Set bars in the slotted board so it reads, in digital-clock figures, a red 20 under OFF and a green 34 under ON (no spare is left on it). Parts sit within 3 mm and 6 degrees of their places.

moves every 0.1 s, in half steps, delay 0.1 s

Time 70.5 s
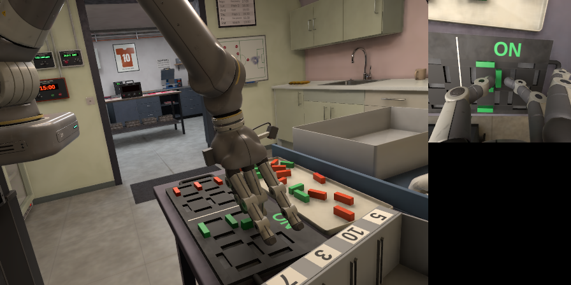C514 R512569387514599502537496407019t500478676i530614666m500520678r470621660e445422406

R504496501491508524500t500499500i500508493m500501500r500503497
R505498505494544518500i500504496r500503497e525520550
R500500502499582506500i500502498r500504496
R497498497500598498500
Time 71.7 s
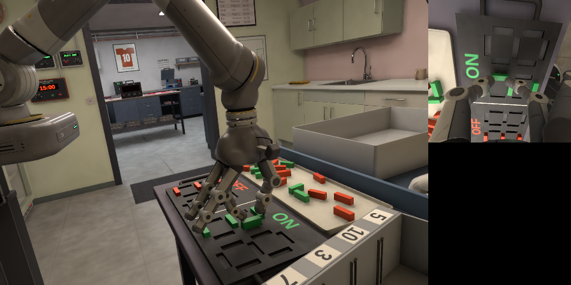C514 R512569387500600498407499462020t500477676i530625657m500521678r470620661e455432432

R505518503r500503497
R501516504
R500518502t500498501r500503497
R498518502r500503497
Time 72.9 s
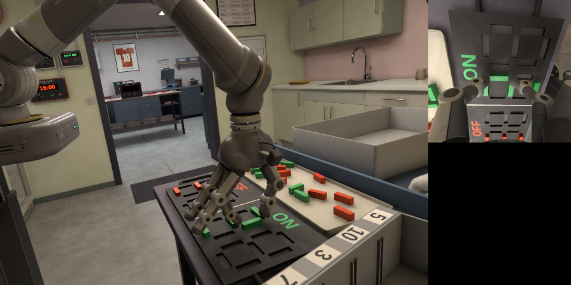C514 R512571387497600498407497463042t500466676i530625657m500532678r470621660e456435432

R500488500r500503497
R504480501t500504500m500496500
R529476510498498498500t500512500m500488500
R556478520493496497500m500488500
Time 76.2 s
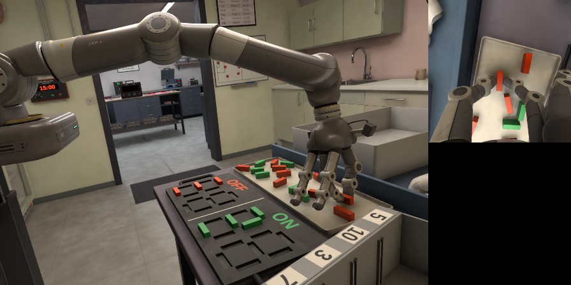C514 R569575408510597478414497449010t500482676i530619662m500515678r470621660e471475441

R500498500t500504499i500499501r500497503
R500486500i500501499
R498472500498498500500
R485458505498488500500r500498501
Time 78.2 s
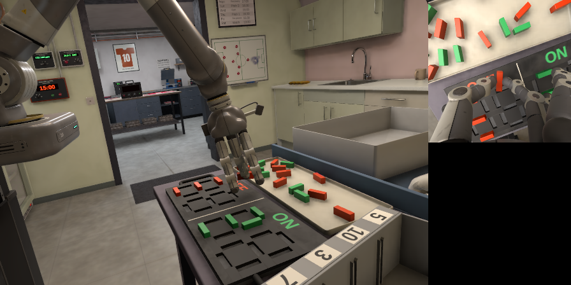C514 R512564432525597496500496400010t500482676i530610668m500515678r470610668e438416440

R425504531500464502500
R432512527500466502500
R444518523500470502500
R462520514502480502500
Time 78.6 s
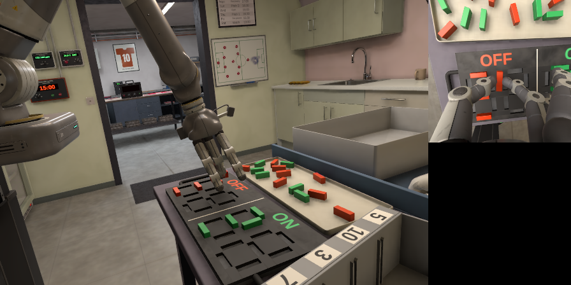C514 R495565438525597503528496404010t500482676i530610668m500515678r470610668e433410434

R481522508502490502500
R495516503
R500508500
hold
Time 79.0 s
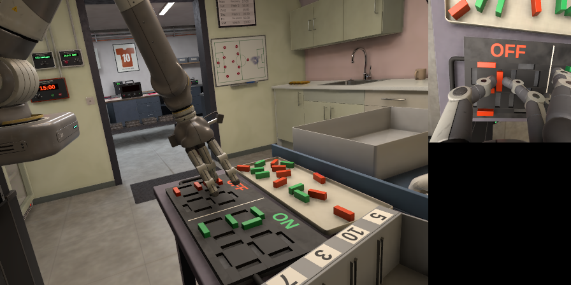C514 R490569441524597506537496407010t500482676i530610668m500515678r470610668e435411430

hold
hold
hold
R500502500
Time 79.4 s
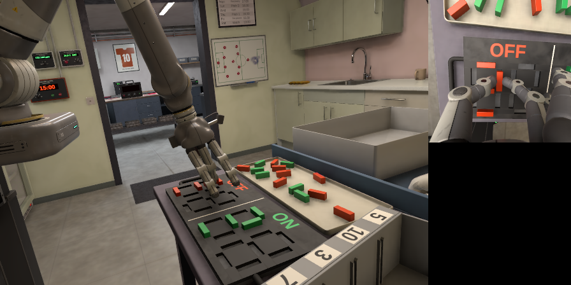C514 R490569441524597506537497407010t500482676i530610668m500515678r470610668e435412430

hold
R500500500
hold
R500500500
R500508500
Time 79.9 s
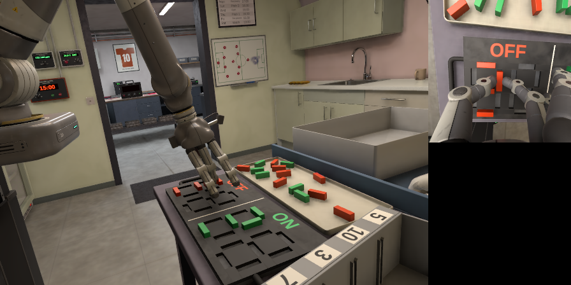C514 R490570441524597506537497407010t500482676i530610668m500515678r470610668e435412430

R502516500
R502516500
R500512500m500496499
R498508502t500501500m500498500
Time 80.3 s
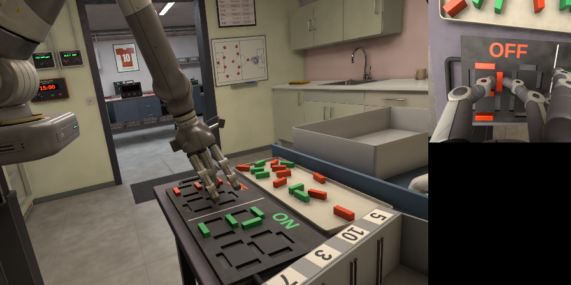C514 R490573441524597506537497407010t500482676i530610668m500515678r470610668e437414430

R500506502t500499500m500501500
Rt500497500m500502499
R500500500t500496500m500503499
R502486500496500509500
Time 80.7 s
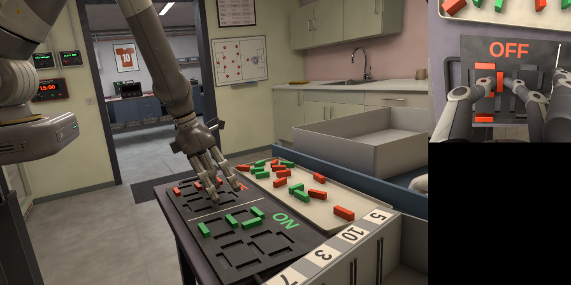C514 R490573441524597506537497407012t500482675i530610668m500517678r470610668e438414430

R502470500492500518500t500496500
R502472502493500516500t500498500i500506496r500506496
Ri500510493r500510493
Ri500511491r500511492
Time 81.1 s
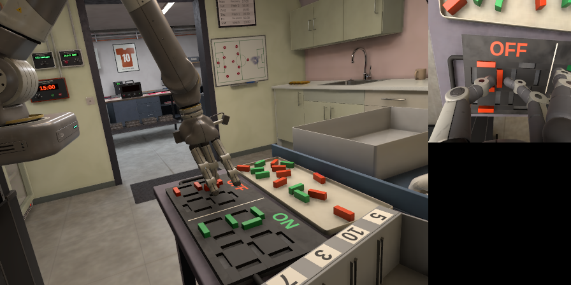C514 R490569441514599502537497407018t500478676i530613666m500519678r470613666e435413436

R500500498i500508493r500508493
R500500500498500500500i500505495
R502496500495500513500i500504497r500505496e505508515
R504494501491506524500t500499500m500502500r500503497
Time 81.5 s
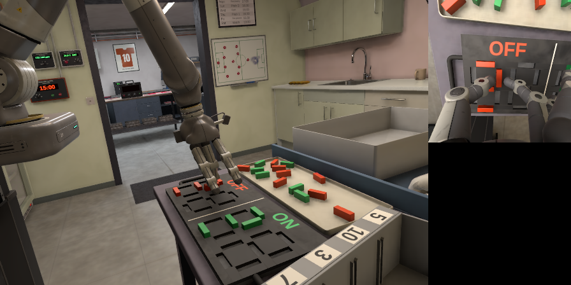C514 R490569440513599501537497407018t500478676i530623658m500519678r470620661e435413437

R504496501494540520500r500504496
R500498502497580507500
R500498500500598498500
R500500500501600496500
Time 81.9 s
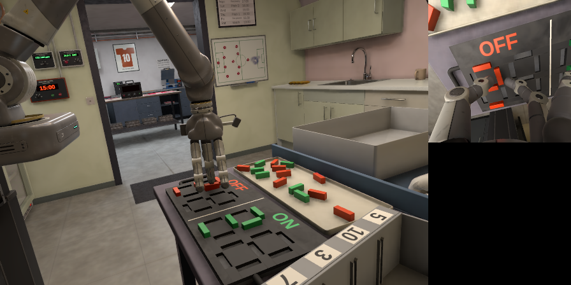C514 R491568441501600497497497400021t500477676i530625657m500521678r470624657e436416445

R500502500501600496500
R500500500502600498500e494510538
R500500500502600498500
R502502500499596496500
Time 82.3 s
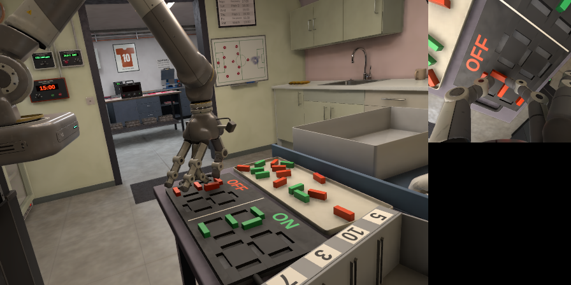C514 R491568441501600497427499431021t500477676i530625657m500521678r470625657e435418454

R500508500500562502500
R500518502504522507500
R504522499504502507500
R504520501
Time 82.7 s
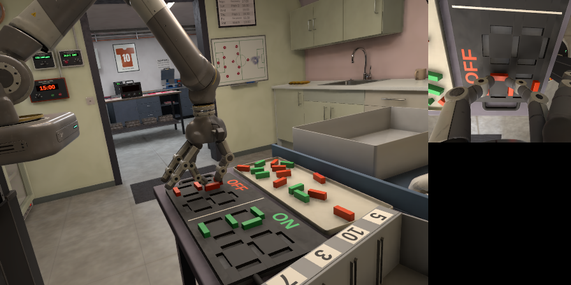C514 R491571441498600499407497464020t500477676i530625657m500521678r470625657e436422460

R501512504
R498514502m500502502
R498516500t500502499m500501501r500500501
R496514499t500503499i500499501m500499501r500498502
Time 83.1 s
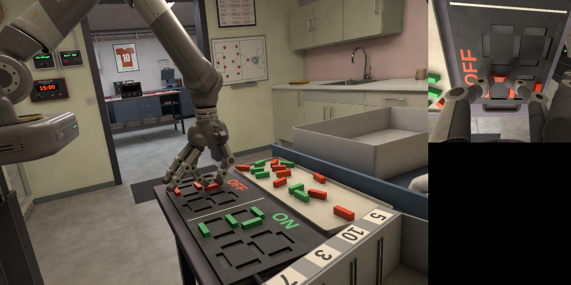C514 R491572441497600499407496463018t500477676i530625657m500518676r470625657e438423460

R496504499t500500499m500502502
R496494499t500494500m500509502r500499500
R498494498t500489500i500501499m500514502r500504496
Rt500489501i500501499m500513501r500505496
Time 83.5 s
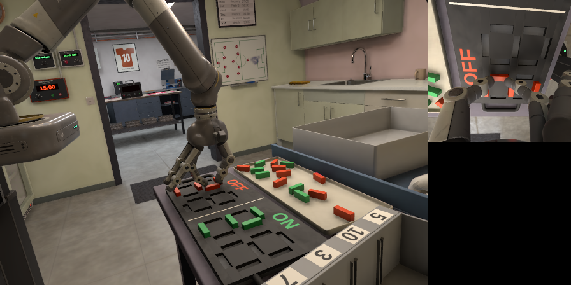C514 R491571441497600499407497463025t500475675i530624658m500523677r470620661e437423460

R500498500
Rr500504496
R500498500t500498500r500501499
R500488500
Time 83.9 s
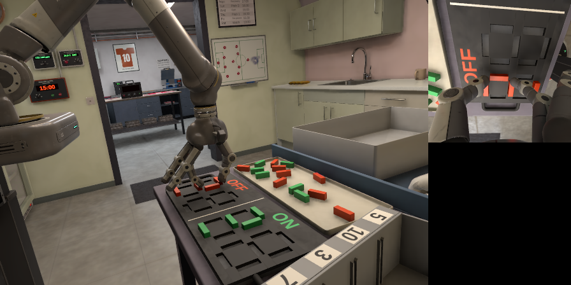C514 R491571441497600499407497463043t500466676i530623658m500533678r470624657e437422460

R503476503500498500500t500503500m500497500
R515476523500488500500t500512500m500489500e490492502
R532482544500478500500m500489500e496502509
R546490560500470500500t500510500m500489500e504514518
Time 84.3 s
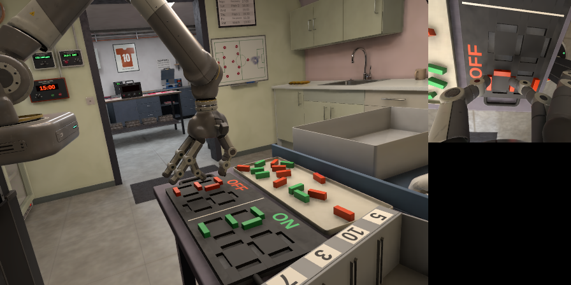C514 R493566444497600499410497457032t500471676i530623658m500527678r470625657e435421460

R552496566498464500500t500503499i500501499m500496499r500499501e511522522
R552498568500462500500t500502500m500498500r500500499e515526521
R552500568500464500500t500502499m500498499r500499500e516528519
R552502568500464500500t500505499i500499500m500492498r500496503e518530517
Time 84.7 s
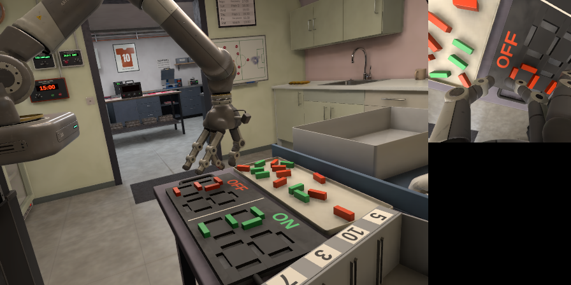C514 R504565459497600497425496434020t500477676i530623659m500520678r470623658e437425464

R550502569502464500500t500501500i500502498m500499500r500501499e520532516
R546506561502466500500t500503499i500501499m500496499r500499501
R540510551502472498500t500500501i500505496m500501501r500503498
R526516533502482498500t500503499i500502498m500495499r500498502
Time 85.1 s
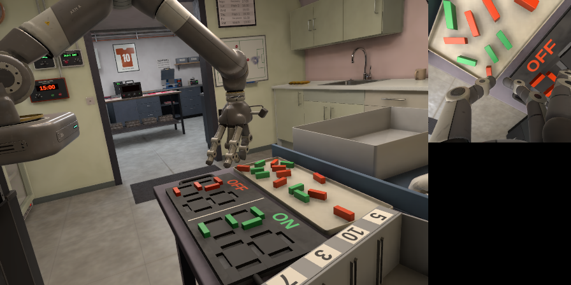C514 R515566473497600497445496417013t500480675i530620661m500516677r470623658e441433468

R512518518502490500500t500499501i500504496m500503502r500502499
R506512507
R502506502m500504501
hold
